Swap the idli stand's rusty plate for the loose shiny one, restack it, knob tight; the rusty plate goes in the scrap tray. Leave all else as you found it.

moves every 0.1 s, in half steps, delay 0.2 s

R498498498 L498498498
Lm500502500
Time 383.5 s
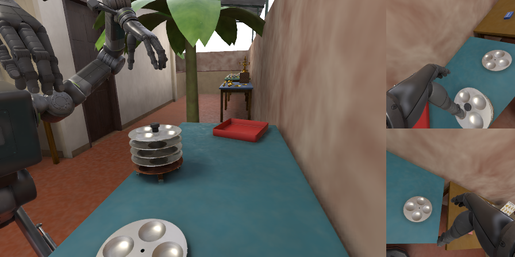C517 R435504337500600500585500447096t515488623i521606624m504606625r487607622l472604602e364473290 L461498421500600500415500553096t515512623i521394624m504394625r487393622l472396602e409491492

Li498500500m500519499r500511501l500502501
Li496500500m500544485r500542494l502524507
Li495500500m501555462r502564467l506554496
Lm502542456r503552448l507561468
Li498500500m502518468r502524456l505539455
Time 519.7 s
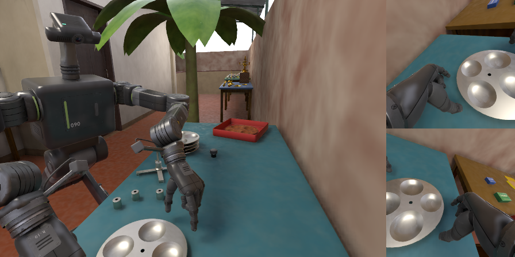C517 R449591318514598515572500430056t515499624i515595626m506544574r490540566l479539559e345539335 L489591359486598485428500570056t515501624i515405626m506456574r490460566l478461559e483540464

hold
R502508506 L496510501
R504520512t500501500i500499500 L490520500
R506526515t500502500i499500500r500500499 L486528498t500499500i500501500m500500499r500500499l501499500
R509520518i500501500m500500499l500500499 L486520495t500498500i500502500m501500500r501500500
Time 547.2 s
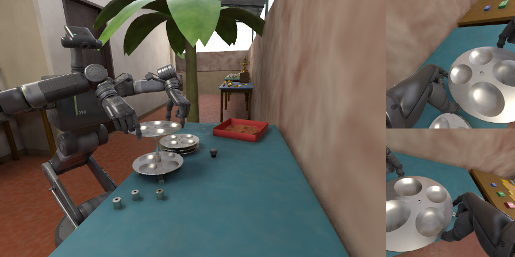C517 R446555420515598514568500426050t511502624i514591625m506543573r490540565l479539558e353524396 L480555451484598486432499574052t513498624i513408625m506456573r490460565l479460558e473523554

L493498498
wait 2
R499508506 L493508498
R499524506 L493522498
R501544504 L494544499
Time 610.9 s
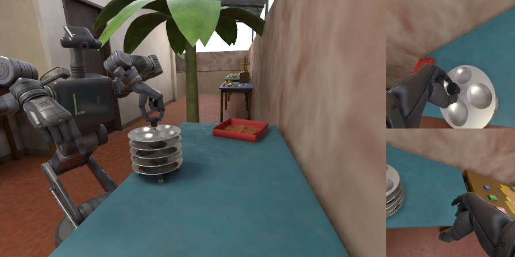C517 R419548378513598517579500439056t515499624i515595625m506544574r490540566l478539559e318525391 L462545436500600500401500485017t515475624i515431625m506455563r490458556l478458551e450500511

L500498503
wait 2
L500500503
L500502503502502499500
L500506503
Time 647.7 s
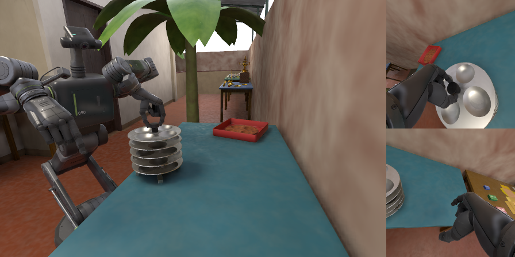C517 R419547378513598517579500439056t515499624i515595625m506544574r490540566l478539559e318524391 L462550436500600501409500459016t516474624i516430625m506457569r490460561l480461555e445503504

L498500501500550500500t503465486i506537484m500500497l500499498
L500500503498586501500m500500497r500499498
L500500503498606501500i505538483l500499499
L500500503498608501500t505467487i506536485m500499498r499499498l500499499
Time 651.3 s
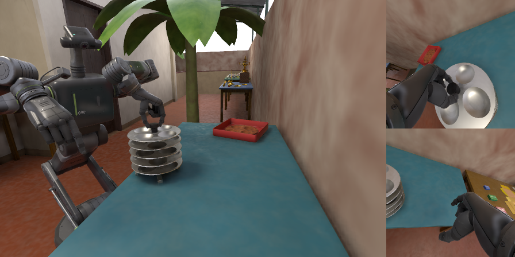C517 R419547378513598517579500439056t515499624i515595625m506544574r490540566l478539559e318524391 L462551435500600500409500459016t516474624i515431625m507456572r490460563l479461557e446505504

L499500506501504502500m500500497l500500498
L499504506500512500500t503464485m500500497r500500497l500500498
L498504504500526500500m500500497l500500498
L500504503500538500500
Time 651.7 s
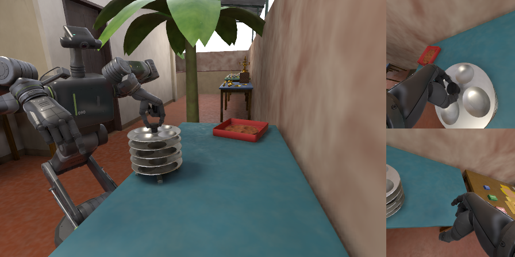C517 R419547378513598517579500439056t515499624i515595625m506544574r490540566l478539559e318524391 L462551435500600500407500463015t517474624i515431625m507456568r490460560l479460554e446504505

L500504503501546502500m500500497r500499498l500499498
L500504503500548500500
L500504503500550500500
L500504503500548500500m500499498r500499499l500499499
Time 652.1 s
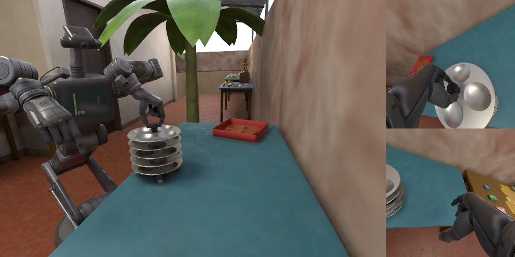C517 R419547378513598517579500439056t515499624i515595625m506544574r490540566l478539559e318524391 L462551435500600500400500490015t517474624i515431625m507456565r490459558l478459552e452504511

L500504503500550500500
L500504503500548500500
L500504503500538500500t501464485i507537484r499499499e518500527
L500504503500526500500
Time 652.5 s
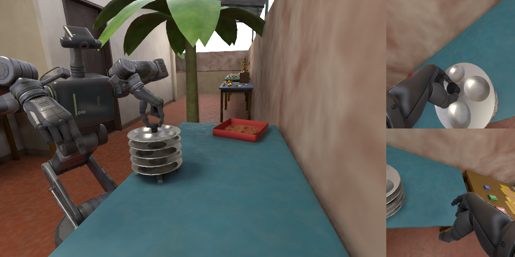C517 R419547378513598517579500439056t515499624i515595625m506544574r490540566l478539559e318524391 L462551435501600500403500523016t517474624i515431625m507455563r490458557l478458551e457504519

L500504503500518500500
L500504503500516500500
L500504503500516500500
L500504503500518500500
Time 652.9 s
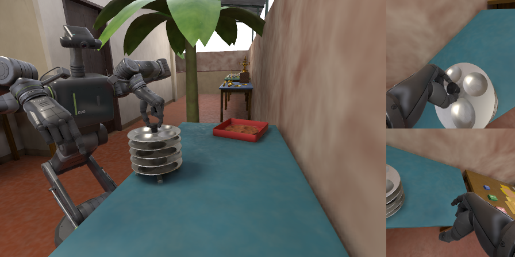C517 R419547378513598517579500439056t515499624i515595625m506544574r490540566l478539559e318524391 L462551435501600500407501537016t516474624i515431625m507455563r490458556l478458551e459504522

L500504503500518500500
L500504503500518500500
L500504503501516502500
L500504503501516502500
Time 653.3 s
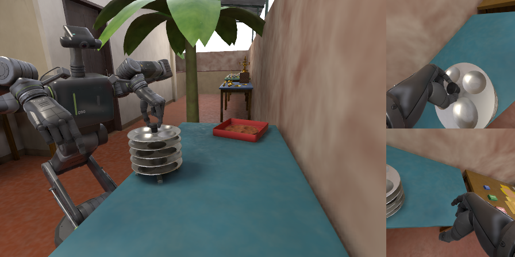C517 R419547378513598517579500439056t515499624i515595625m506544574r490540566l478539559e318524391 L462551435501600500412501548016t516474624i515431625m507455563r490458556l478458551e461504524

L500504503500516500500
L500504503500518500500t500464484i507537483r500499499
L500504503500528500500
L500504503498540501500
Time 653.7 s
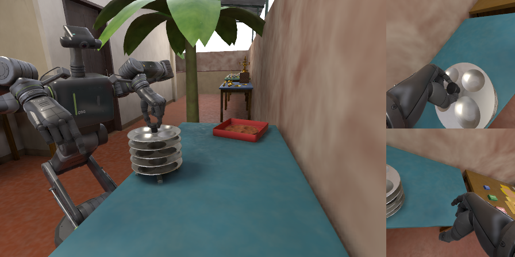C517 R419547378513598517579500439056t515499624i515595625m506544574r490540566l478539559e318524391 L462551435501600500418500557016t516474624i515431625m507455563r490458556l478458551e462505527

L500504503498536501500
L500504503500526500500
L500504503500518500500e504500509
L500504503500518500500
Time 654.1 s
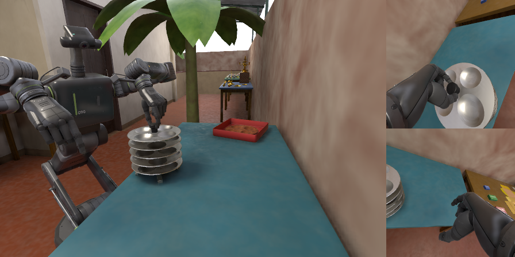C517 R419547378513598517579500439056t515499624i515595625m506544574r490540566l478539559e318524391 L462551435501600500432500573016t515474624i515431625m507455563r490457556l478458551e465508531

L500504503500518500500
L500504503500516500500
L500504503500512500500
L500498503500498500500
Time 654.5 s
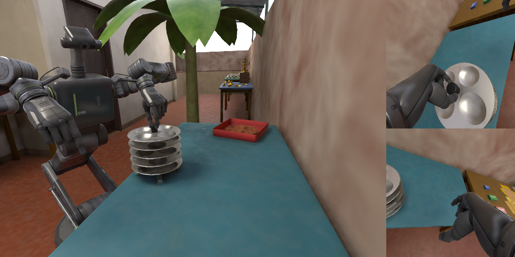C517 R419547378513598517579500439056t515499624i515595625m506544574r490540566l478539559e318524391 L462551435501600500440501580016t515474624i515431625m507455563r490457556l478458551e466508533

hold
hold
hold
hold
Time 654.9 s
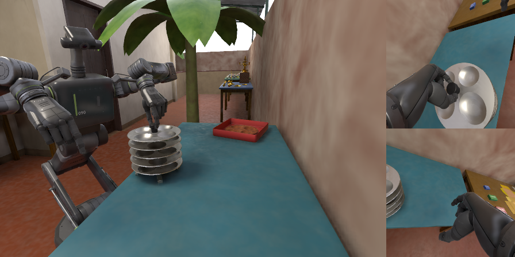C517 R419547378513598517579500439056t515499624i515595625m506544574r490540566l478539559e318524391 L462551435501600500439501580016t515474624i515431625m507455563r490457556l478458551e466508533

L500498503t500472490i505529489
L500496503t500490498i502510498
Lt500501500i499500500
Lt500501500i499499500
L500494503t499501500i499498500
L500492503t500501500i500498500
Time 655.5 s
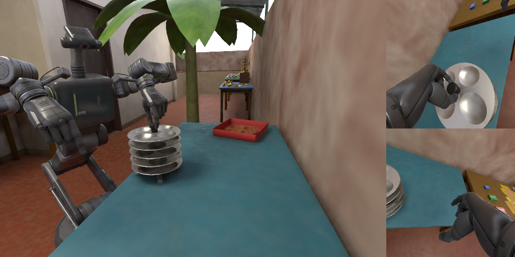C517 R419547378513598517579500439056t515499624i515595625m506544574r490540566l478539559e318524391 L462550435501600500439501580019t515476624i515430625m507455563r490457556l478458551e466508533

L500476503t500506500i500495500m500500502r500501501l500501501
L501460504t500505500i500496500m500501505r500501502l500500502
L505444516500498500500t500509500i500492500m500500506r500502506l500501503
L511444534500494500500t500503500i500497500m500500506r500500505
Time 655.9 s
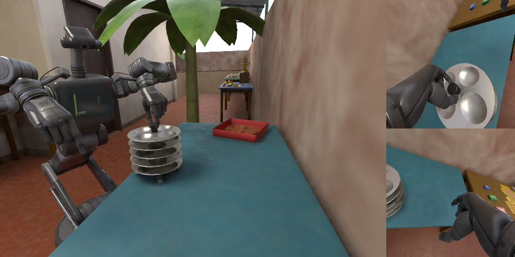C517 R419547378513598517579500439056t515499624i515595625m506544574r490540566l478539559e318524391 L462548435501600500440501580024t515479624i515426625m507455564r490458556l478459551e465506533

L523456566500488500500t500506500i500493500m500500506r500501503l501502505e512478551
L535470592498484501500t500502500i500498500r500500502l501501503e516482576
L542480611498480501500t500507500i500493500m500501503r500500502l500500503
L543482616501480502500t500502500i500499500r500500502l500500502
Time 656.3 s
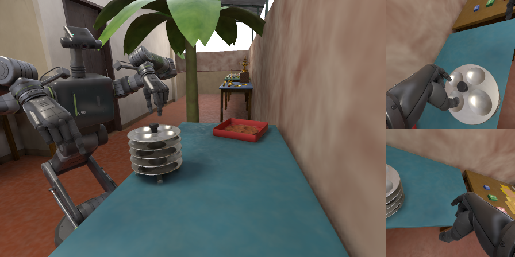C517 R419547378513598517579500439056t515499624i515595625m506544574r490540566l478539559e318524391 L465538444501600500435501576034t515486624i515419625m507456572r490459562l478460556e467502543

L542482611501480502500t500507500i500494500r500500502
L540482605501480502500t500503500i500499500r500500502
L530486583500484500500t500506500i500495500r500500502l501500501
L521490560502490499500e496498548
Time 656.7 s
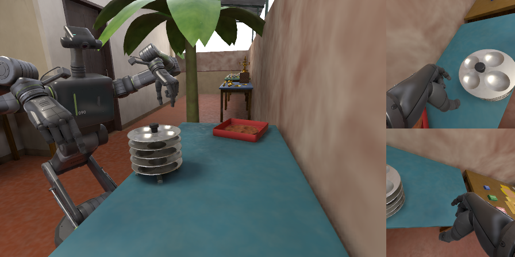C517 R419547378513598517579500439056t515499624i515595625m506544574r490540566l478539559e318524391 L474535466500600499425501566041t514491624i515414626m507457574r490459564l478460558e470503562

L512494531r500501501
hold
L498498501
hold
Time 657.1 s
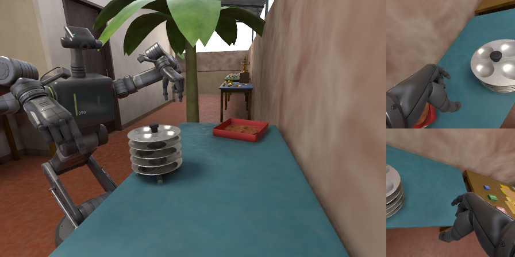C517 R419547378513598517579500439056t515499624i515595625m506544574r490540566l478539559e318524391 L478533477500600500421501562047t515496624i515411626m507457574r490459566l479460559e469502569

hold
hold
hold
hold
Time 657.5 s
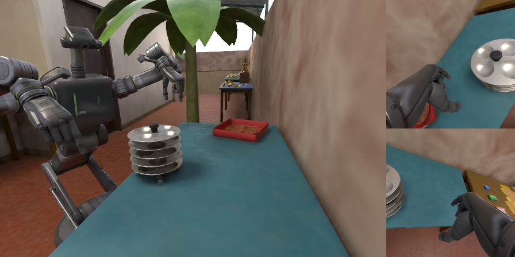C517 R419547378513598517579500439056t515499624i515595625m506544574r490540566l478539559e318524391 L478533477500600500421500562047t515496624i515411626m507457574r490460566l479460559e469502569

hold
hold
hold
hold
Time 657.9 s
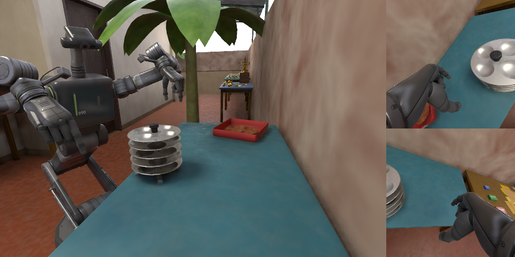C517 R419547378513598517579500439056t515499624i515595625m506544574r490540566l478539559e318524391 L478533477500600500421500562047t515496624i515411626m507457574r490460566l479460559e469502569

hold
hold
hold
hold
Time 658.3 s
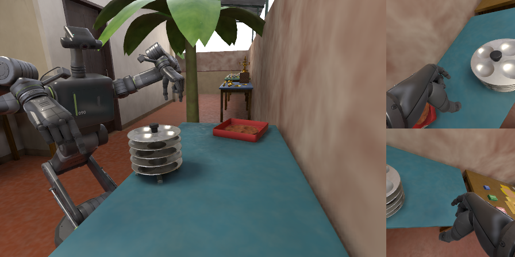C517 R419547378513598517579500439056t515499624i515595625m506544574r490540566l478539559e318524391 L478533477500600500421500562047t515496624i515411626m507457574r490460566l479460559e469502569

done
